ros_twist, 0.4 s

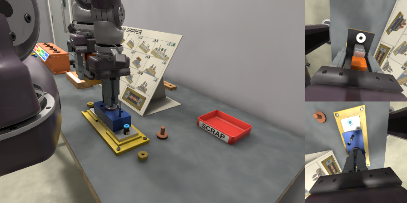R 297 6 93, 0 1 -100, -100 -1 0, 11. L 293 140 133, 0 0 -100, 100 2 0, 56. Base. Camera 90 -442 317, 57 71 -42, 80 -60 6

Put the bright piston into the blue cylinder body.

right_twist: {linear: {x: -0.003, y: -0.004, z: -0.001}, angular: {x: 0.00, y: 0.00, z: 0.00}}
right_gripper: {position: 0.000}
left_twist: {linear: {x: 0.000, y: 0.000, z: 0.000}, angular: {x: 0.00, y: 0.00, z: 0.00}}
left_gripper: {position: 0.046}
cmd_vel: {linear: {x: 0.000, y: 0.000}, angular: {z: 0.000}}
